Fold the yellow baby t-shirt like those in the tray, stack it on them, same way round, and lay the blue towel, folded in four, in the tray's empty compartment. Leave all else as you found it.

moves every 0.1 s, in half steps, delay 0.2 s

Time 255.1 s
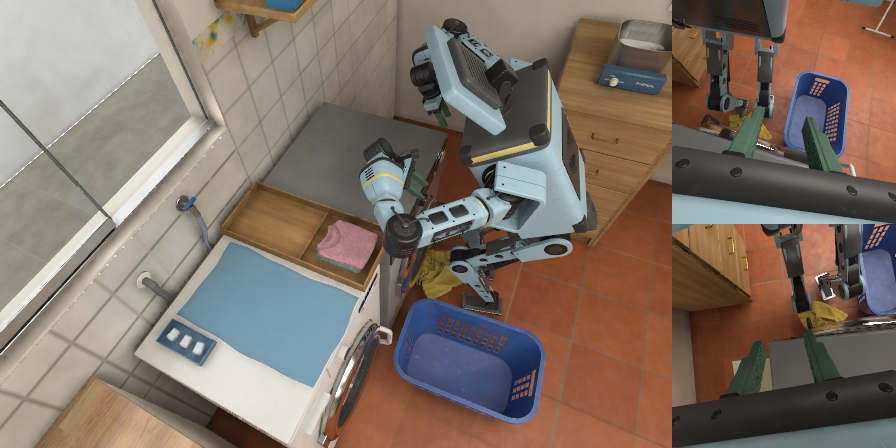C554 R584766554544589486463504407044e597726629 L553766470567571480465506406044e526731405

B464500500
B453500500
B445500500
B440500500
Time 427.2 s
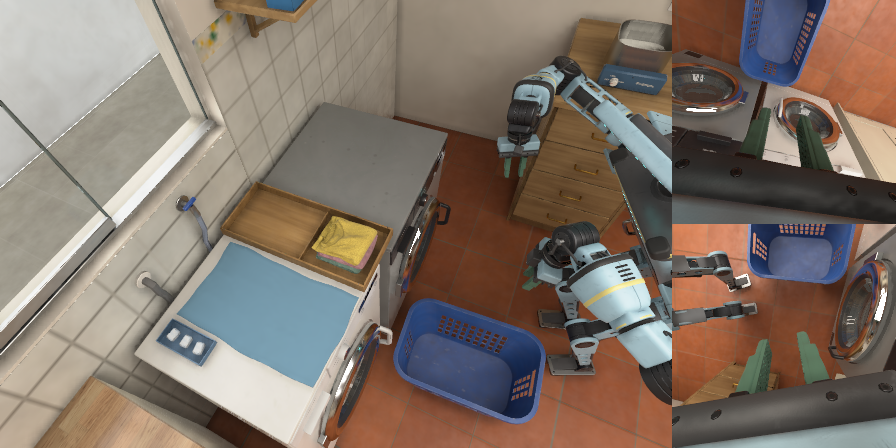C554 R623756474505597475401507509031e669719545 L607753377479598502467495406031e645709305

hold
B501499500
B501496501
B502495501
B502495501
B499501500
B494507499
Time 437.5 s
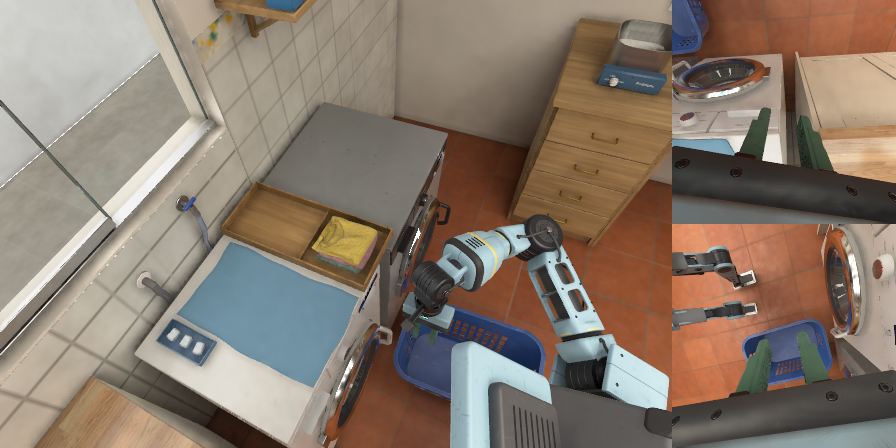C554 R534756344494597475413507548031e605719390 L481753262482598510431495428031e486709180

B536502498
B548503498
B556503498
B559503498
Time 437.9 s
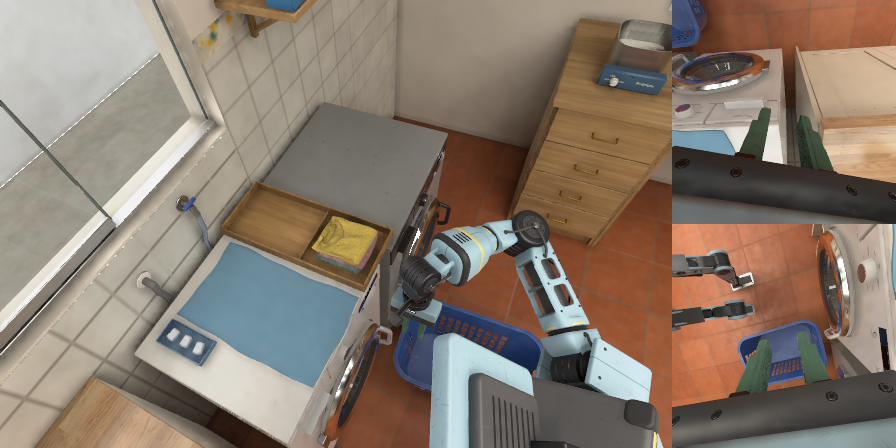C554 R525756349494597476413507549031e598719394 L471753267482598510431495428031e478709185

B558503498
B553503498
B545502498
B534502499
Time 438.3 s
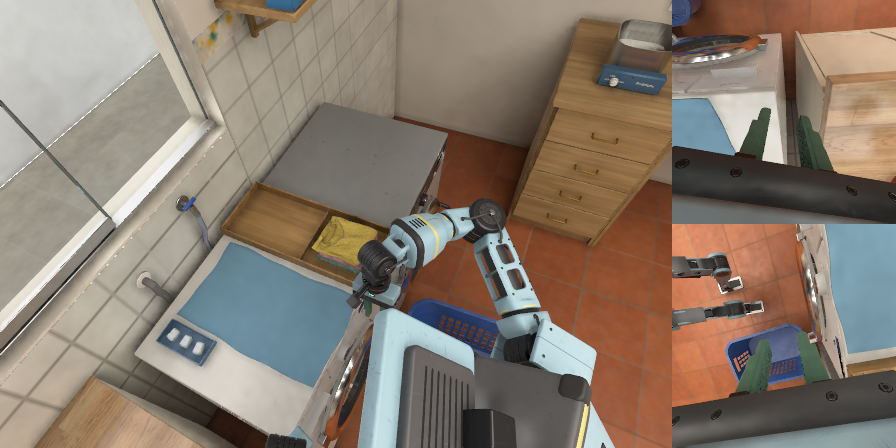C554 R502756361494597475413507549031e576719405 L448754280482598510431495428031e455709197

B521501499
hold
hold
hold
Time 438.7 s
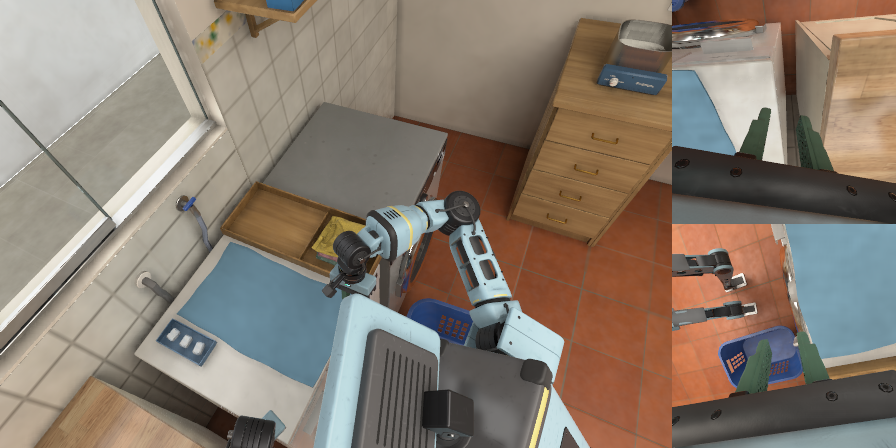C554 R490756367494597475413508550031e562719412 L435754286482598510430495429031e440709204

hold
hold
hold
hold
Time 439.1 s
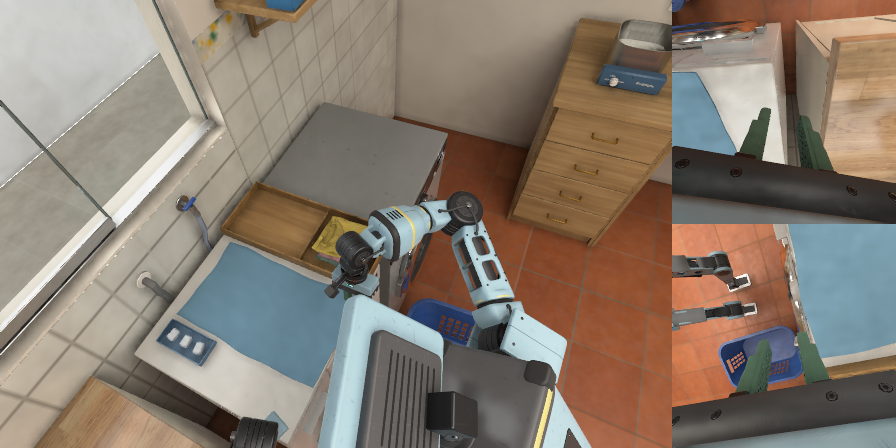C554 R491756367494597475413507550031e563719412 L437753286482598510430495429031e441709204

R500506507502500501503 L511506516502514501503
R497512513504498501504 L517514533502528501500
R497514518504498501500 L520518540502534501500
R497514518506500502500 L518516539503534500500
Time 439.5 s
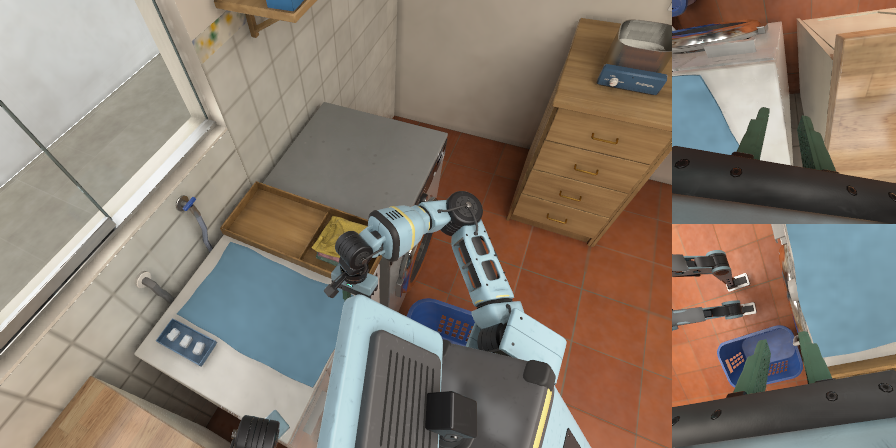C554 R491757368494597476413506549035e563719412 L438754288482598512425495434034e440709205

R498514516506500502500 L519516537503534500500
R498514516504498501500 L521514539502532501503
R499514517504498501503 L521516539502532501500e495502526
R499514517506498502504 L521516539504534501500
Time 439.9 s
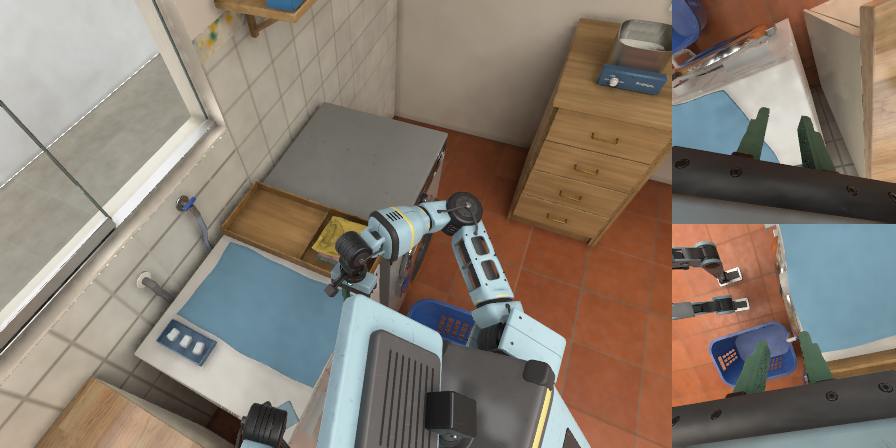C554 R491760371493598480413504549035e564720412 L442758296486597518411495455037e438711211

R498512516506498502500 L521516539504534501500
R498512516 L519514537502532501503
R497514518504500501500 L519514537502532501500
R497514518506500502500 L521516539503534500500
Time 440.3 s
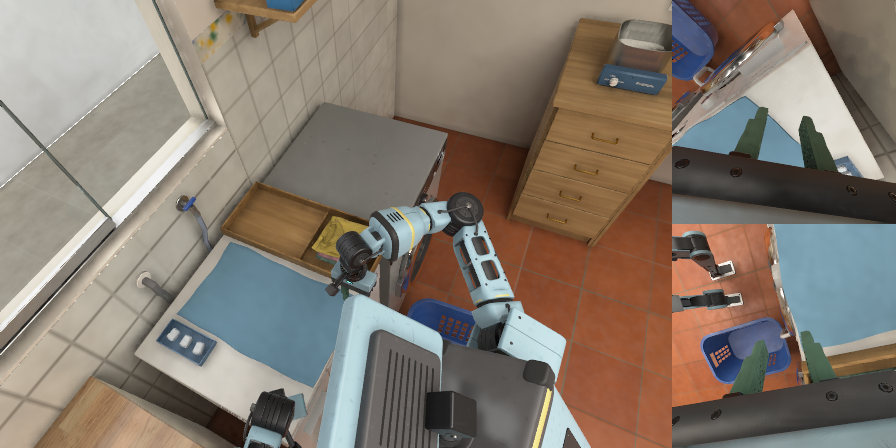C554 R490763375492598484412501548039e565722413 L447762306491597523402495482040e437713219

R498512516506498502503 L521516539503534500500
R498514516505498504500 L522516537502532501500
R498514516505498504500 L520516536503532502500e499510532
R498514516504498501500 L519516537504532501504e500508530
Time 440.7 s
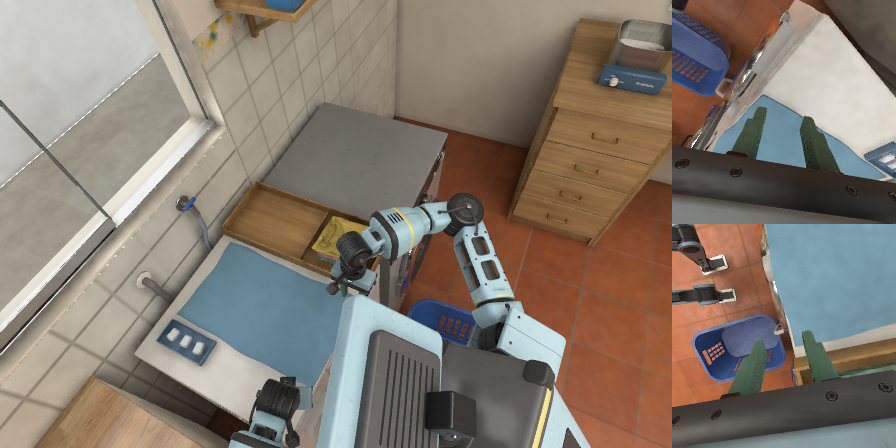C554 R490766379491599488412498547042e565723413 L451765313496597525400495504040e436716224

R496512515504498501500 L520516536503534500500
R495512516506500502503 L520516536502534501500
R497514518506500502500 L522516537502532501500
R499514514504498501500 L520514536503530500500
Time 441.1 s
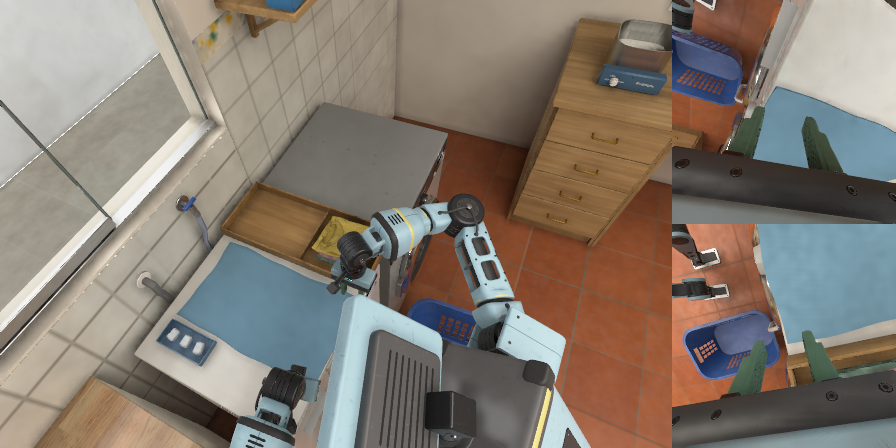C554 R489769383490599492411495546045e566724414 L456769322503596527405494532044e435719233

R500508510 L511508521503520500500
L504502505
hold
hold
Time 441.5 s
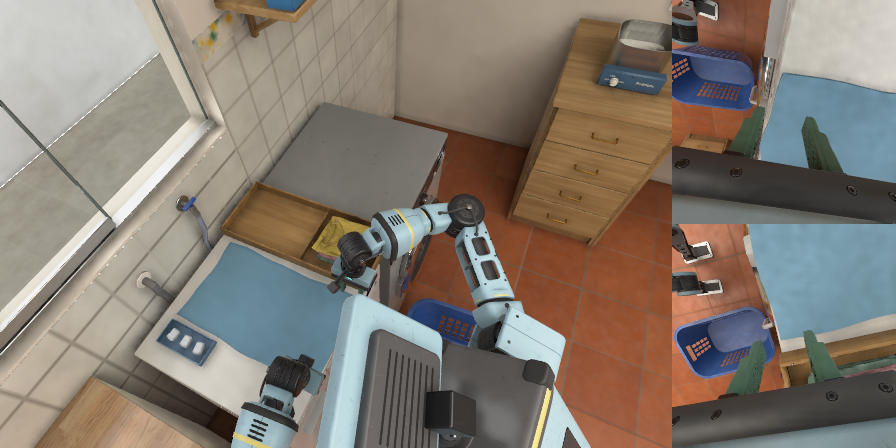C554 R489771385489599494411493545045e567725414 L459771327507596528411493546044e436722238

R501518498 L502518501
R503536500 L502536501497500500500
R504544501501500498500e502508501 L503542502494500501500
R504542498 L503540502
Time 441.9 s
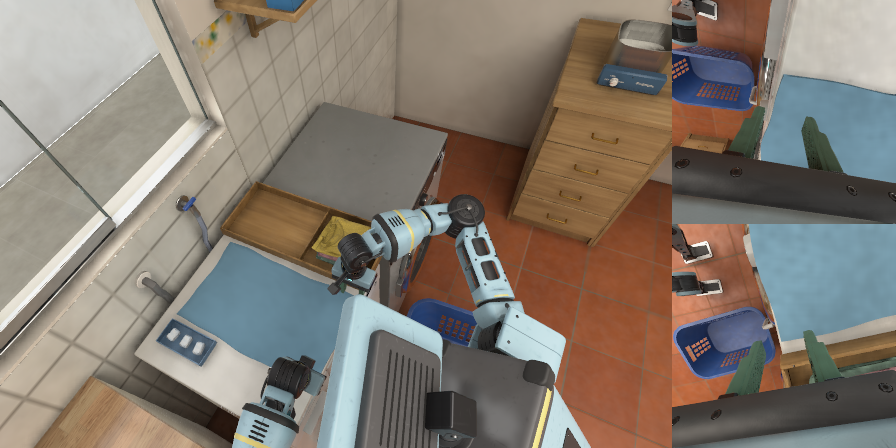C554 R489775385490599494411493545045e567727414 L459775327507596527411493545044e435724239

R505540496501500498500 L504542501497498500500e498514506
R506540499 L503538500e498508509
R503528500 L503528500497500500500
R500518500 L500518500
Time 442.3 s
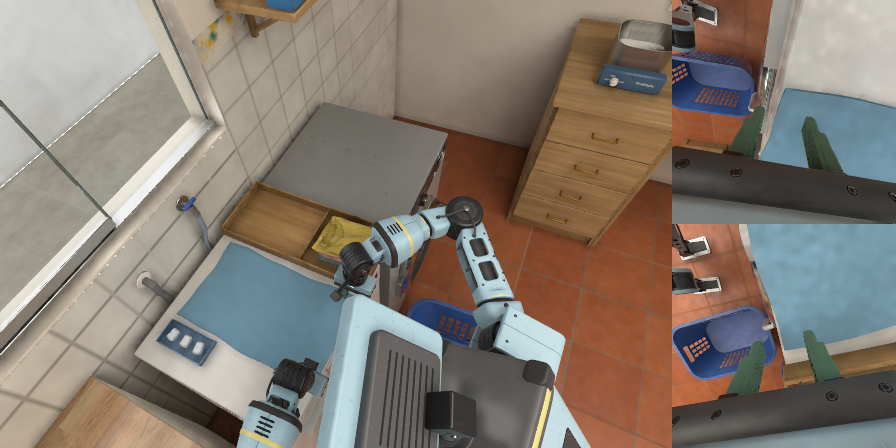C554 R490784385491599495411494545045e567729415 L460783328506597525411494545044e435727241

R500512500 L500512500
R500510500 L500510500
R500506500
L500502500
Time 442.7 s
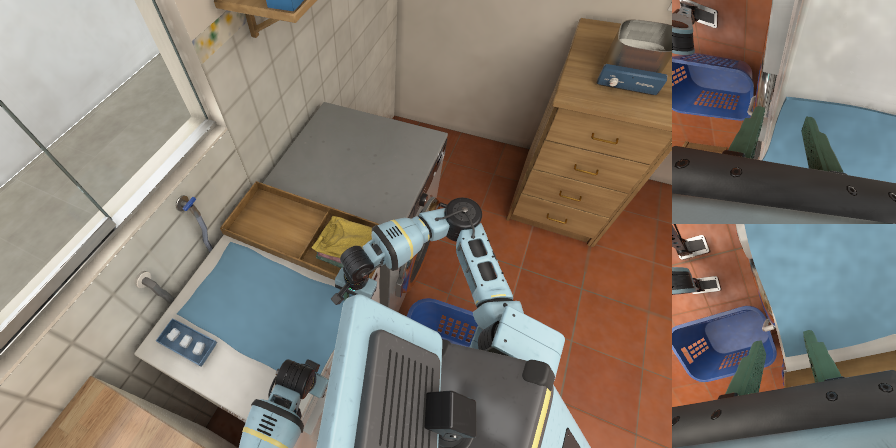C554 R490787385491599495411494545045e567730415 L460787328506597524411495545044e435728241

hold
hold
R500504500 L500502500
R500508500 L500506500
R500510500 L500510500
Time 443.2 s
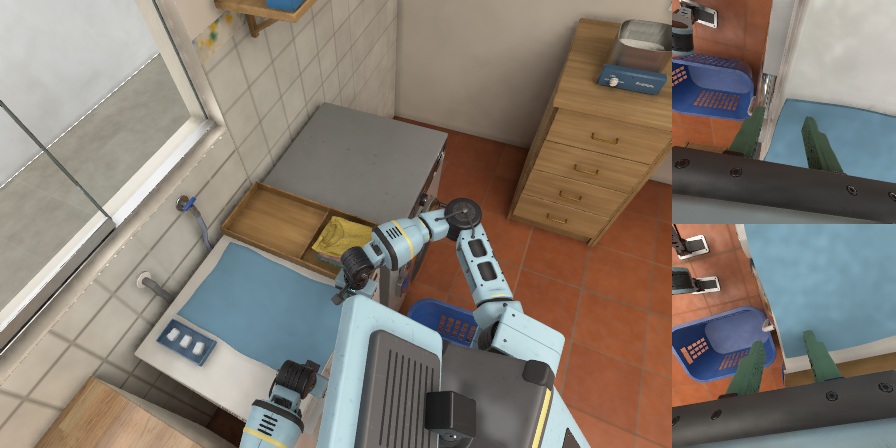C554 R490787385491599495411494545045e567731415 L460787328506597524411495545044e435729241

R500508500 L500508500
L500504500
hold
hold
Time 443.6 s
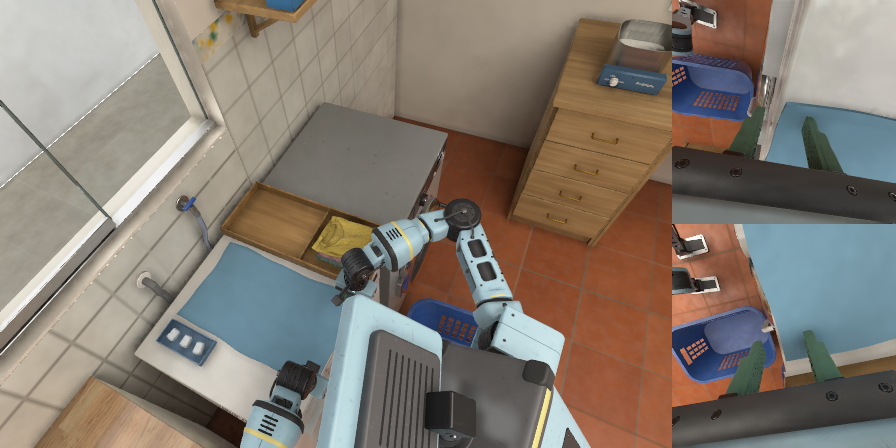C554 R490789385491599495411494545045e567731415 L460788328506597524411495545044e435729241

R497502500500500497493 L497502500500500500494
R495502504500500497485 L493502502500500500486
R492502504500500500500 L492502504
R492504504500500500494 L494502505500500500480
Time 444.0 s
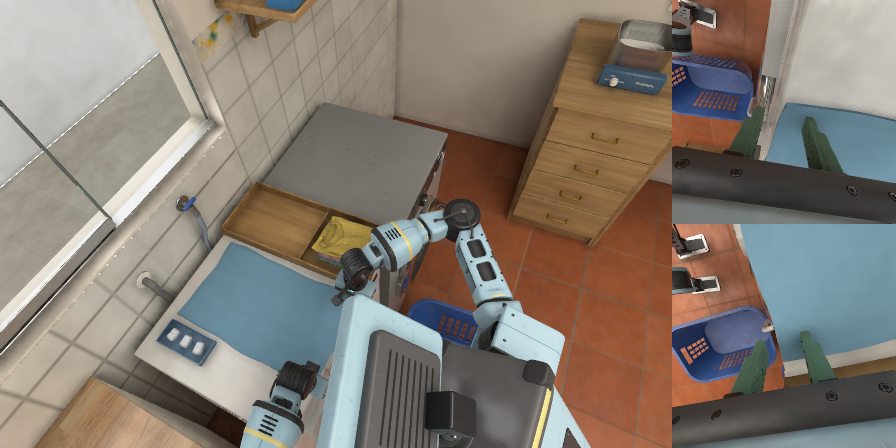C554 R489789385492600494411495545030e566731415 L459789328506597524411495545044e435730241

R495504504500500500500 L495502504
R496504502500500500490 L495500504500500500478
R495504504 L495500504
R496504502500500500497 L496502502500500500491
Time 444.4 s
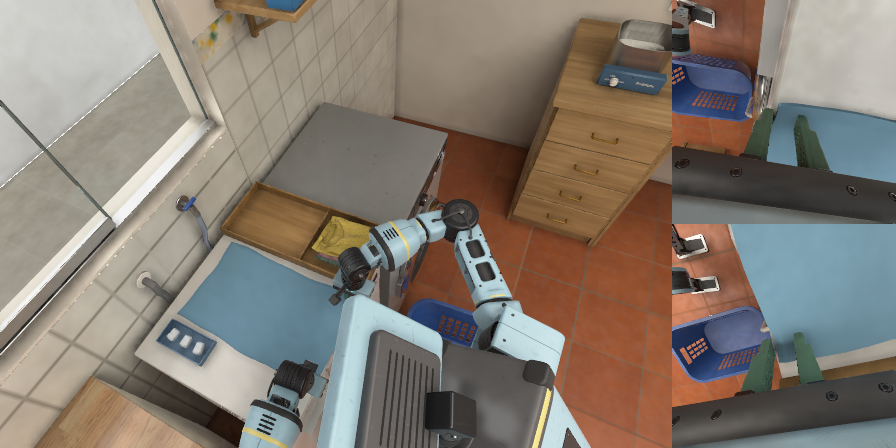C554 R488789386491599495411494545014e565731414 L458789329506597524411495545018e435730242

R496504502 L496502502500500500491
R496504502500500500496 L496502502500500500497
R493506502 L495502504
R495506504 L493504502
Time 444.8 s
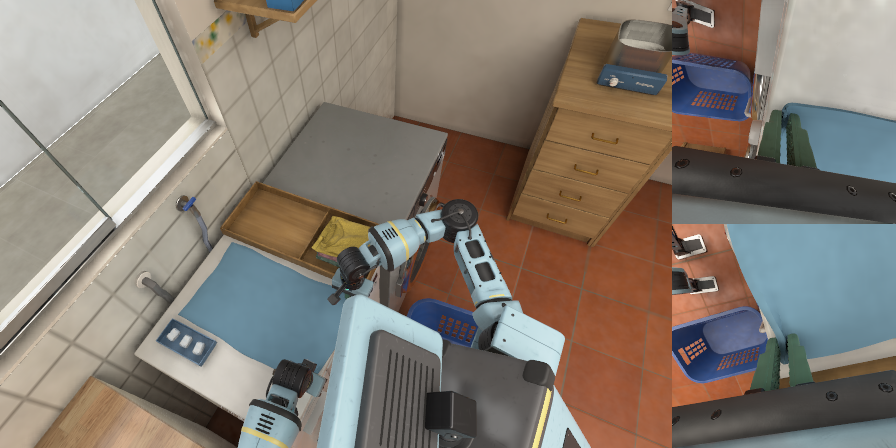C554 R487789386491599495411494545006e565731414 L457789329506597524411495545004e435730242

R495506504 L493504502
R495506504 L493504502
hold
hold
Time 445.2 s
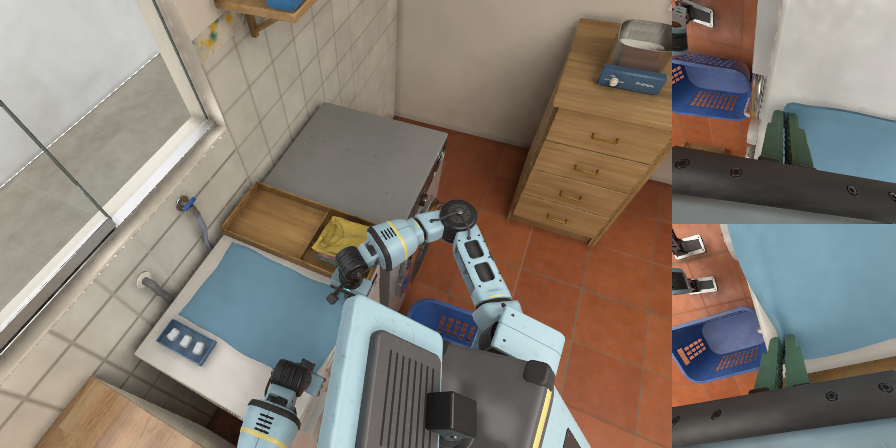C554 R486789386491599495411494545006e564731414 L457789329506597524411495545004e435731242

hold
R499500502 L497498500
R499492502 L497494500
R497486500 L496488502
R497480500 L497480500
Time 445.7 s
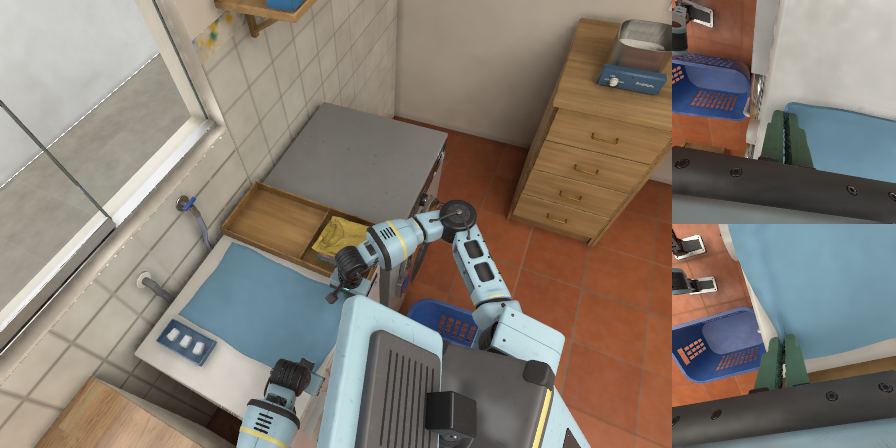C554 R486789387491599495411494545006e564731414 L456788329506597524411495545004e435731242

R498478499 L498476499
R497476498 L497476498
R497470498 L497470498
R496464499e498492499 L495464496e502476494
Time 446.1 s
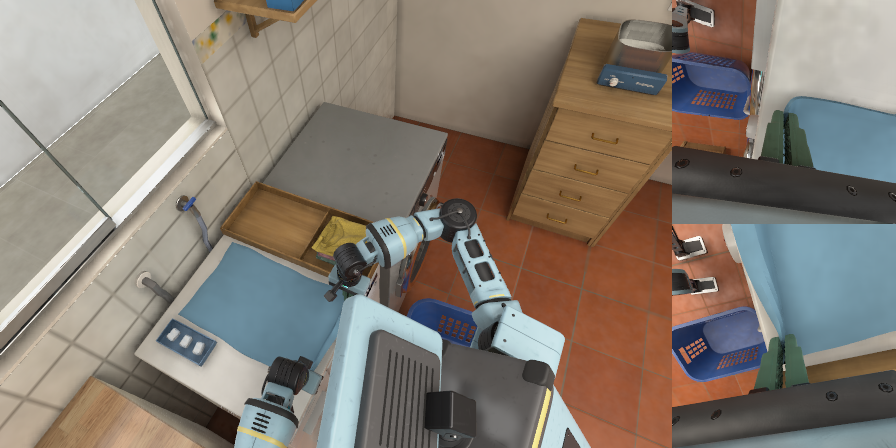C554 R486784386491599495411494545006e563730414 L456784329506597524411495545004e435729242

R495458496e494476495 L495458496e504472495
R494454495 L495454496
R495450496 L495450496
R497450498 L494448498
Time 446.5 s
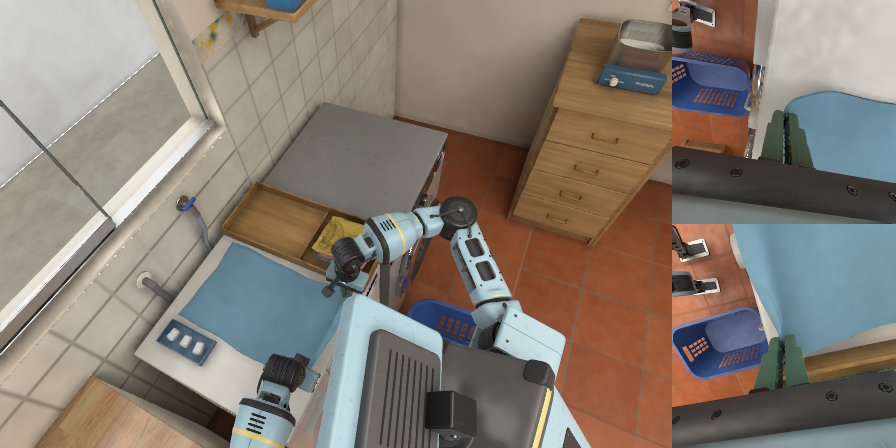C554 R484775386491599495411494545006e562725413 L455775329506597524411494545004e436723241

R496448499 L496450499
R494450501 L496452499
R494450501 L494450501e507474500
R494450501 L496448502e509470502
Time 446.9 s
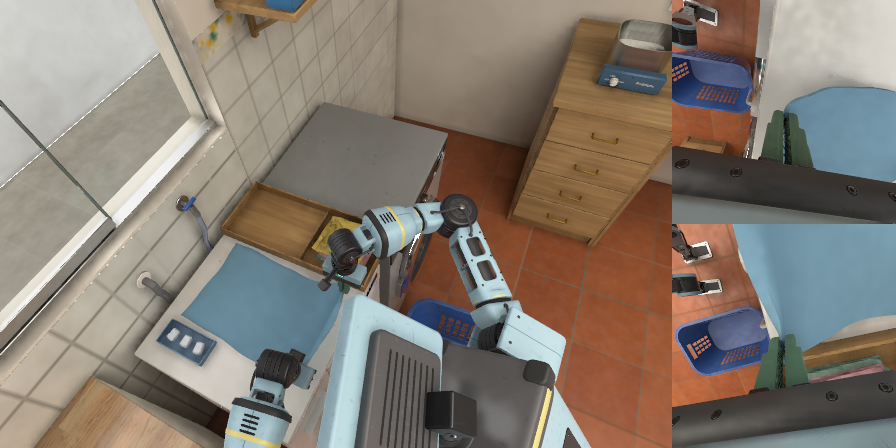C554 R484765385491599494411494545006e561722412 L454765328506597524411495545004e436720240

R493452502 L493452502
R492456504 L492456504
R490464507 L488464506
R485472506 L487472507
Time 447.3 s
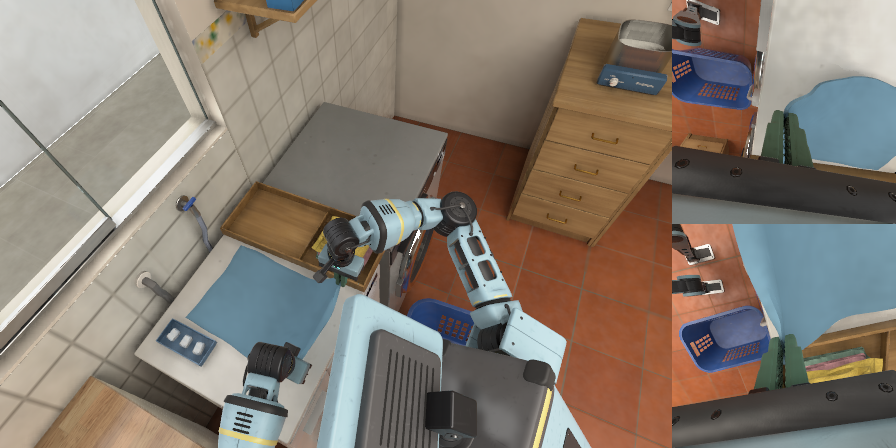C554 R482754386491599494411494545006e559718411 L452754329506597524411495545004e438714241

R480480510 L481480508
R476484512e481482488 L477484510
R484490508e490488493 L484492508
hold
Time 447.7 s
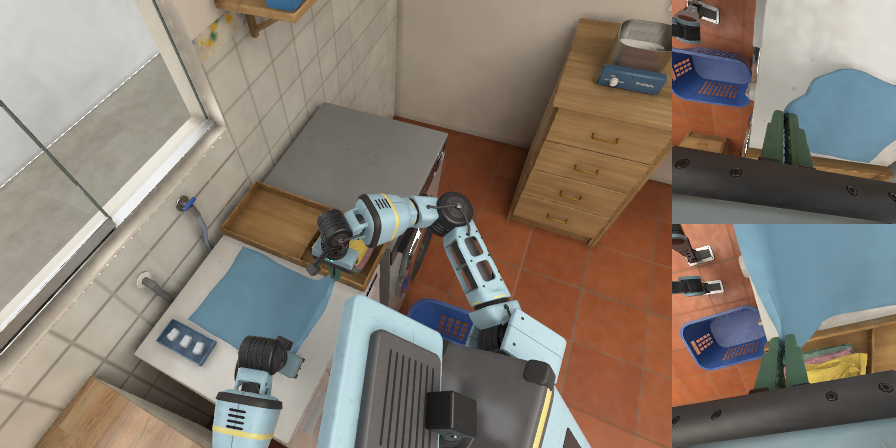C554 R478748388491599494411495545006e555714408 L448748331506597524411495545004e440712243

hold
L500500500
hold
hold
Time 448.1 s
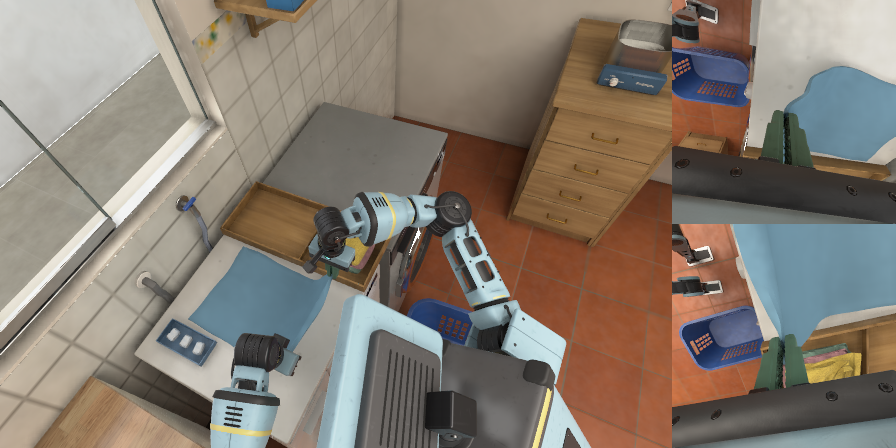C554 R477747388491599494411495545006e554714408 L448748331506597524411495545004e440712244

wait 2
R496484495496500502500 L499482494505500496500
R496466489492500504500 L499466489512500494500
R495460486489500504500 L498460483512500494500e496494466
R494462488488500506500 L499462484512502494500e497490470
R494464491488500506500 L500464487512502494500
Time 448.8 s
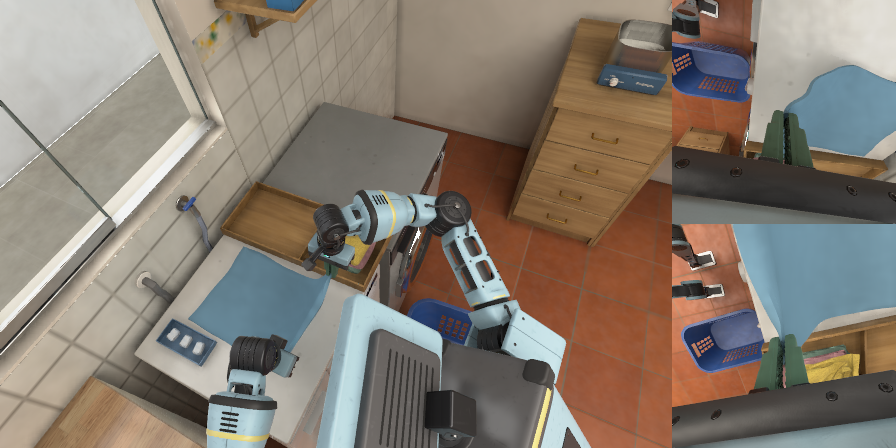C554 R477743387489599490411495545006e554713408 L447743329509595529411495545004e439711239

R494466491491500506500 L499466489510500493500
R496468489492500504500 L500468490509500494500
R496470492492500504500 L500470490509500494500
R498472493492498504500 L500472493508500496500
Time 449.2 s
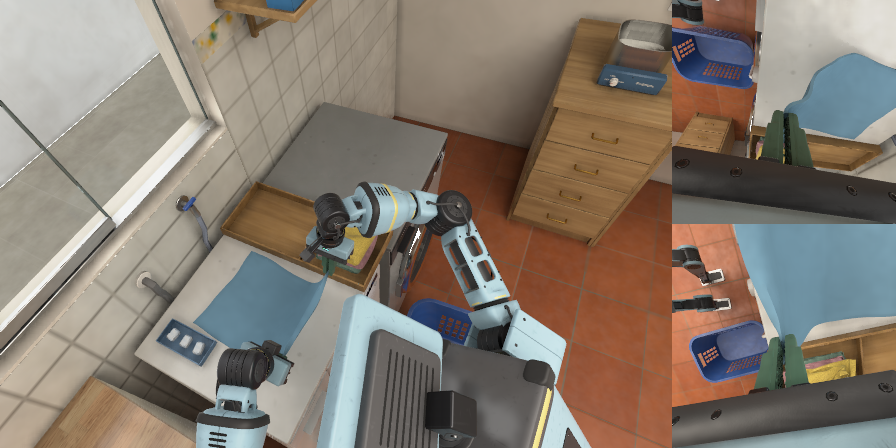C554 R476736385485597483411494545006e554711407 L447736327513592536411495545004e438711235

R499474494492498504500 L499474494508502496500
R499474494492500504500 L500474493508502496500
R496474495493500502500 L500474493508500496500
R496476495493500502500 L500476493508500496500
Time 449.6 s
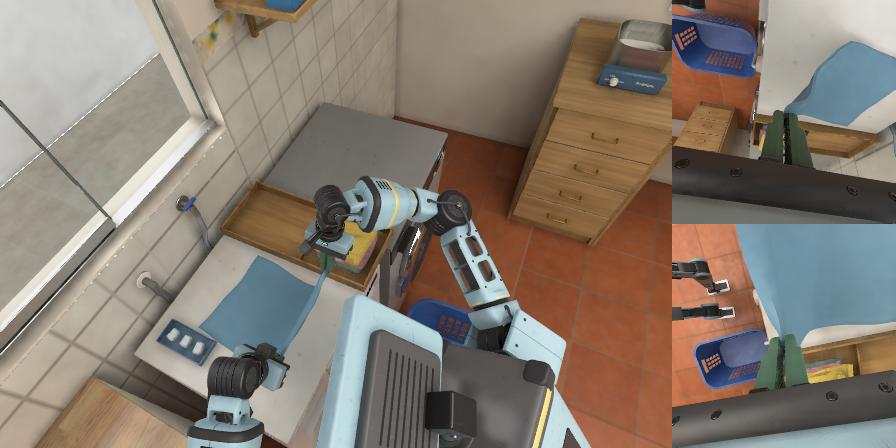C554 R475729383482596476411495545006e553710407 L447729325516589543411495545004e438711231

R499478494495500504500 L499478494508500496500
R500478497495500504500 L499480494505500496500
R500480497495500504500 L501480496505500496500e502492494
R500482497496500502500 L500480497505500496500e503492490
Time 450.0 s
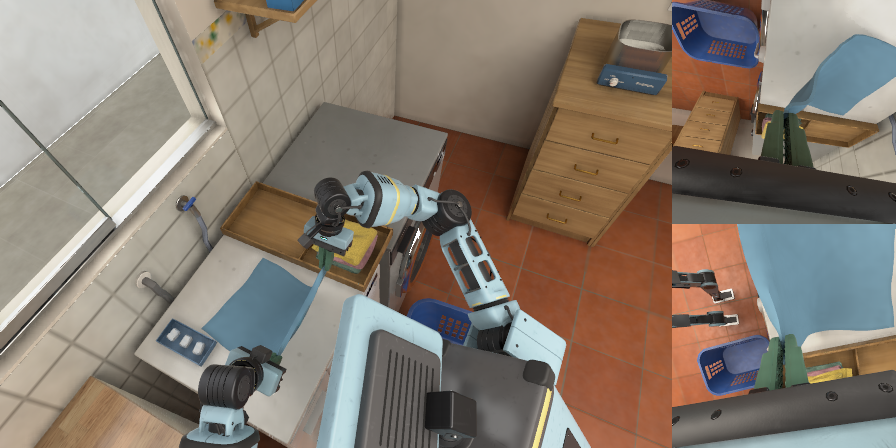C554 R475724382480594472411495545006e553709406 L447724324519586548411495545004e438711228

R500484497496500502500 L500484497504500498500
R500490497 L501490498
R500498500
L500500500
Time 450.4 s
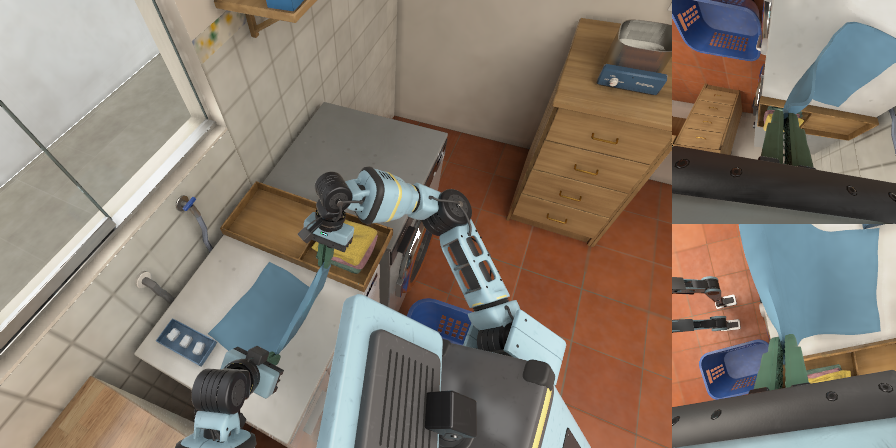C554 R475720381479593469411494545006e553708405 L447720323521584550411495545004e438710227

hold
hold
hold
hold
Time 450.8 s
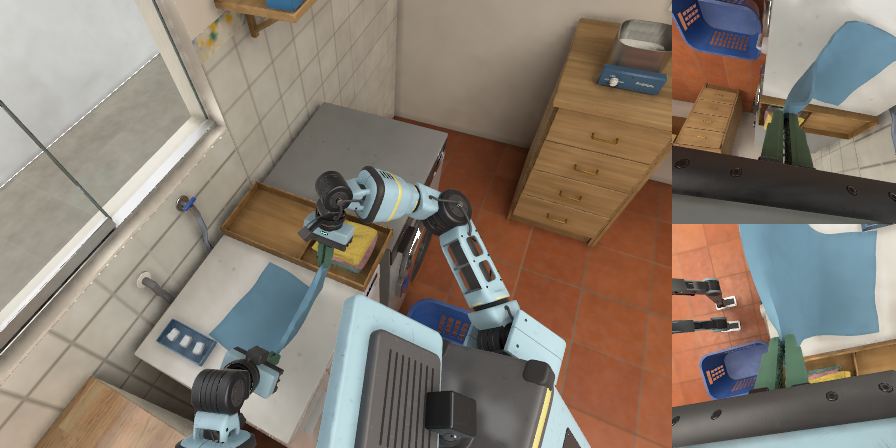C554 R475720381478593469411494545006e553708405 L447720323521584550411495545004e438709227

hold
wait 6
R500502500 L499502502
R496516502504500498500 L491516506496500502500
R492532504509500494500e494500498 L483532509491500506500
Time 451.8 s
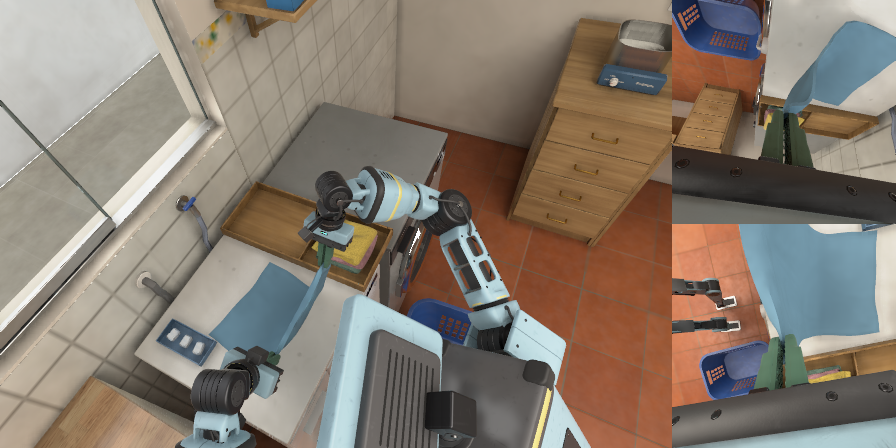C554 R475720381478593469411494545006e553708406 L447720323521584550411495545004e438710227

R490540507510502493500e494502498 L479540511488502506500
R492540507509504494500e497504500 L477540513490504507500
R492540507511506496500 L477540513490504507500
R491538508511506496500 L479540514488504506500
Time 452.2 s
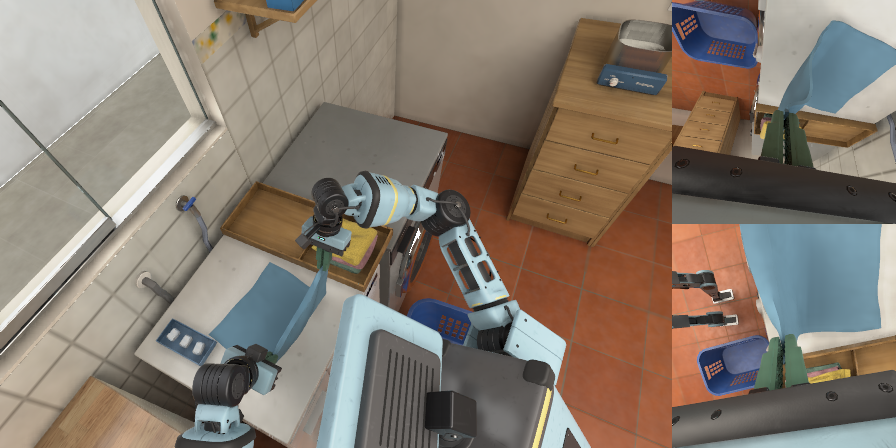C554 R473726382481595474411495546006e552708405 L444726325518587545411495546004e438710230

R490538507509506494500 L479540514488504506500
R490540507509506494500 L479540514490504507500
R491540508511506496500 L477538513490506507500
R490538510511506496500 L478538516490506507500
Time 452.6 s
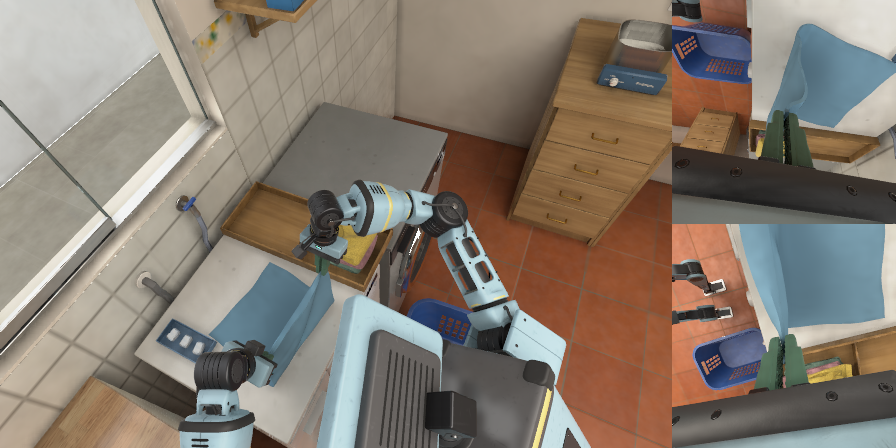C554 R471734384484597482413495549006e550710405 L439735328516591537413495549004e438713236

R490536510509506494500 L479538517490504507500e505504529
R489538511509506494500 L479538517490504507500e507502530
R490538513509506494500 L479538517490504507500e508504529
R491536511508506493500 L482536517491504506500
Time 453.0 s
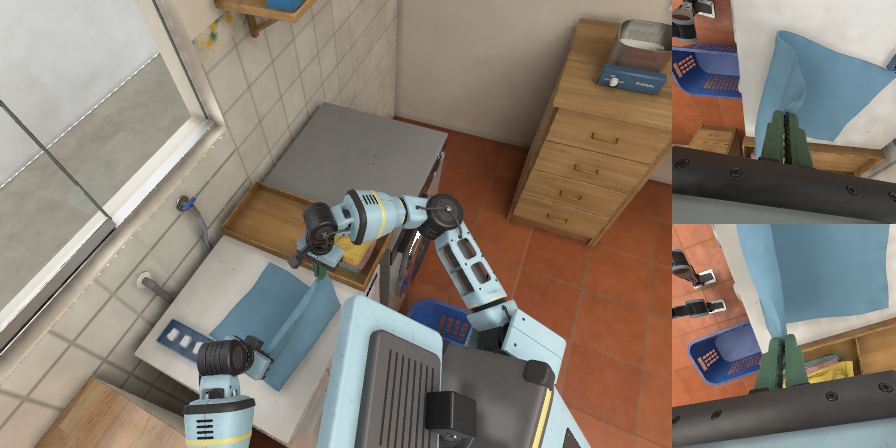C554 R469744386488599491416495553006e547712405 L434744332512595528416495553004e439714245

R495520506505504496500 L489522511
R499506502
R500500500
hold
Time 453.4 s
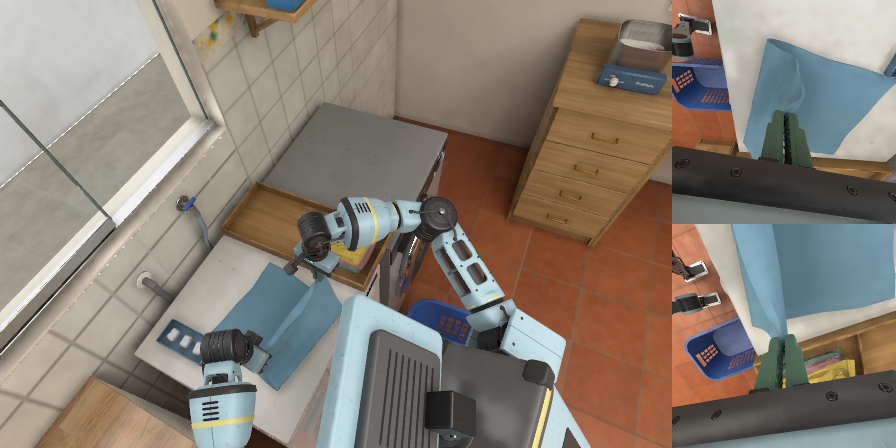C554 R467750388491600496417495556006e545713405 L431750335510597523417495555004e440716249

hold
B506500500
B520501500
B535502500
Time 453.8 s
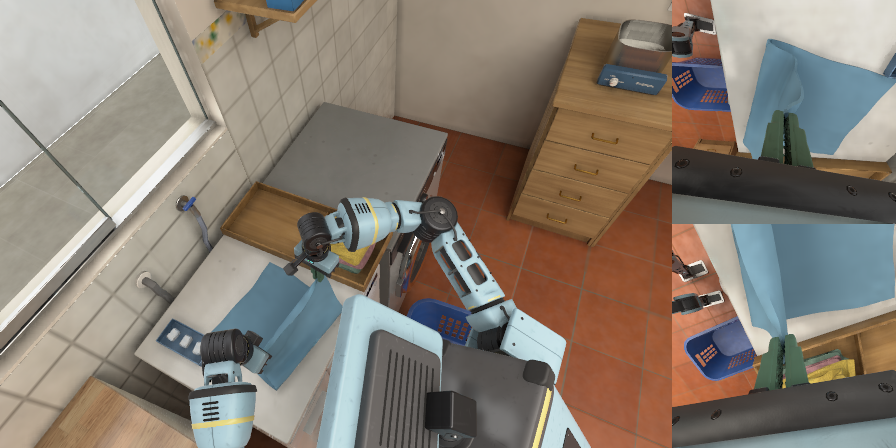C554 R467750388491599496417495556006e545713405 L431750335510597523417495555004e440716249

B547502500
B554502500
B554502501
B548502501
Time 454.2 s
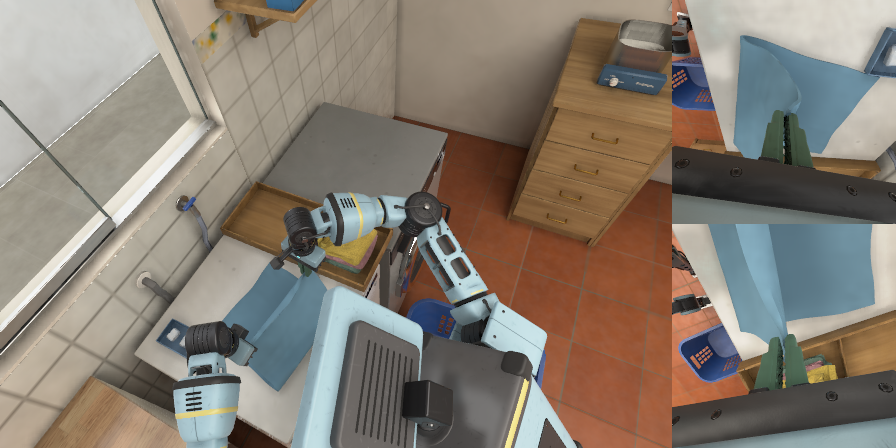C554 R455750394491599496417495556006e534714411 L419750340509597523417495555004e428716255

B537502500
B522501500
hold
hold
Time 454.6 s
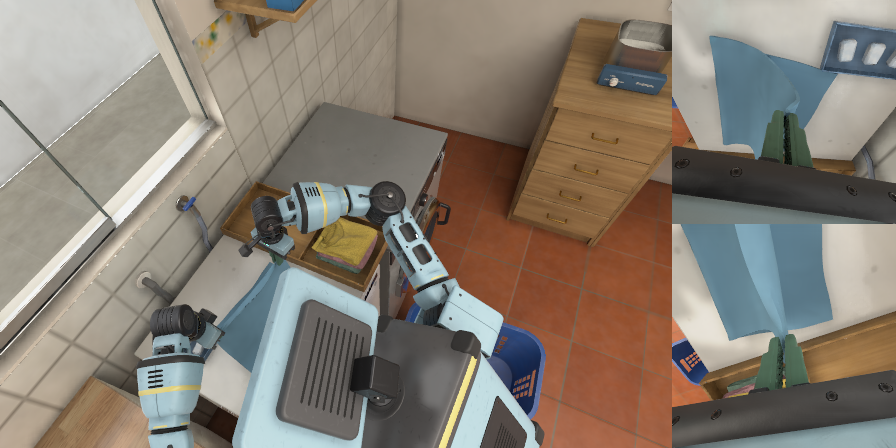C554 R435751404491600495417495556006e514714420 L399751350510597523417495555004e409716264

hold
hold
hold
hold
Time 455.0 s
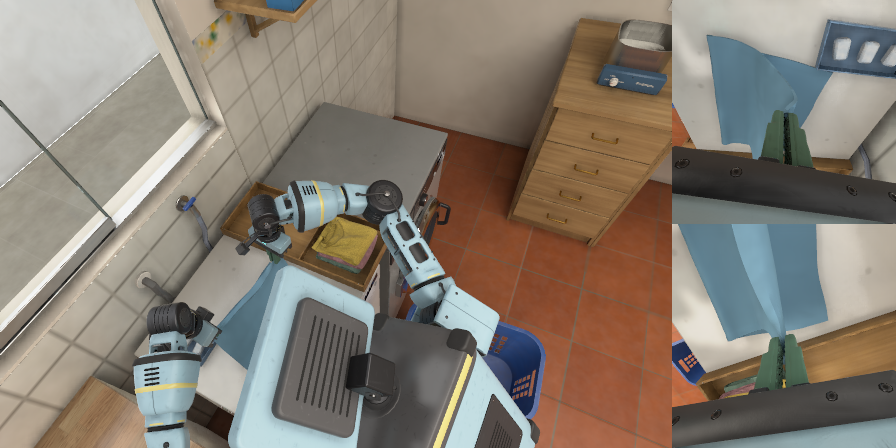C554 R435750404491599496417495556006e513713421 L399750351509597523417495555004e408716265

hold
hold
R501498498 L501498498
R513482493497500498500 L513482493502502494500
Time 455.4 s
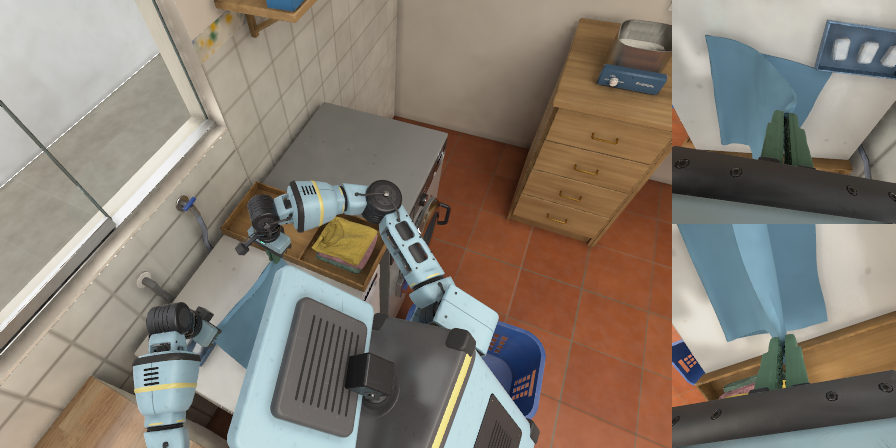C554 R435750404491599496417495556006e513714421 L399750351509597523417495555004e408716265

R528462486492502497500 L527462485503502490500
R535456481492502497500 L532458481504502488500
R536462480494500495500 L535462481504502488500
R535472481492500494500 L533470480504500488500
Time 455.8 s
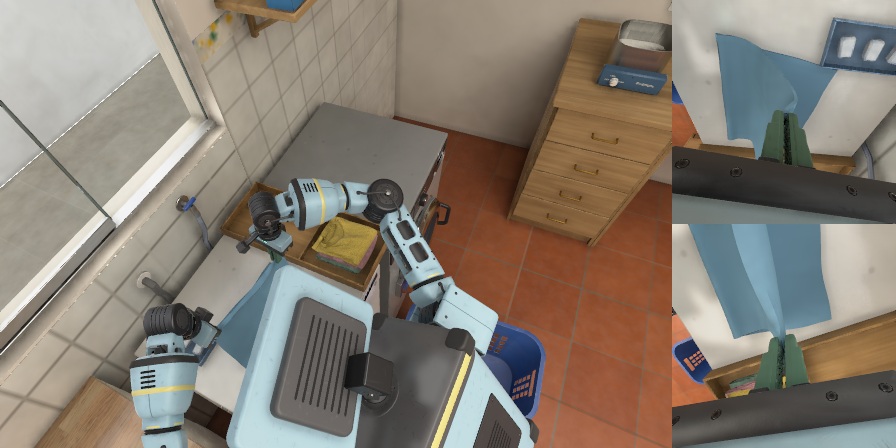C554 R439745402492599492418498557006e516711422 L402745349514596525417498556004e407714262

R535478481492500494500 L533476480504500488500
R535486481494500495500 L535486481503500490500e495498474
R536492480495500496500 L537494481503500490500e495500471
R540500478494500498500 L541498476503500490500
